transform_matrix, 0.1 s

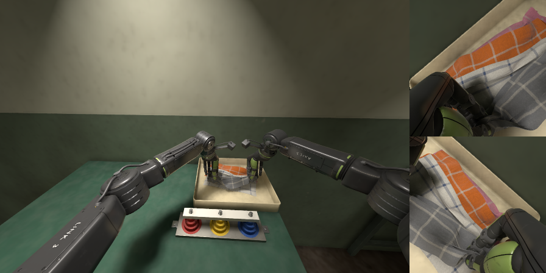R 610 -193 867, -29 7 -95, 95 14 -28, 0, tips 18 42 125, 22 54 127, 7 53 127, -12 47 122, -28 49 110. L 624 -27 850, -29 -8 -95, -95 16 27, 0, tips 17 -33 124, 21 -48 125, 5 -46 125, -12 -47 122, -27 -49 109. Base. Camera 116 2 1309, 90 4 -44, 4 -100 0
right matrix: -0.112 0.951 -0.288 0.610 0.988 0.139 0.074 -0.193 0.110 -0.276 -0.955 0.867; gripper: 0.000; thumb: 0.018 0.042 0.125; index: 0.022 0.054 0.127; middle: 0.007 0.053 0.127; ring: -0.012 0.047 0.122; little: -0.028 0.049 0.110
left matrix: -0.134 -0.949 -0.286 0.624 -0.983 0.164 -0.082 -0.027 0.125 0.270 -0.955 0.850; gripper: 0.000; thumb: 0.017 -0.033 0.124; index: 0.021 -0.048 0.125; middle: 0.005 -0.046 0.125; ring: -0.012 -0.047 0.122; little: -0.027 -0.049 0.109
base: 0.000 0.000 0.000

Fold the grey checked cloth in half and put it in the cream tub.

right matrix: -0.108 0.940 -0.322 0.602 0.988 0.139 0.074 -0.193 0.114 -0.310 -0.944 0.861; thumb: 0.021 0.081 0.102; index: 0.019 0.028 0.113; middle: 0.005 0.039 0.119
left matrix: -0.132 -0.941 -0.311 0.618 -0.984 0.163 -0.077 -0.027 0.123 0.295 -0.947 0.847; thumb: 0.020 -0.070 0.105; index: 0.018 -0.026 0.113; middle: 0.005 -0.036 0.119; ring: -0.012 -0.048 0.122
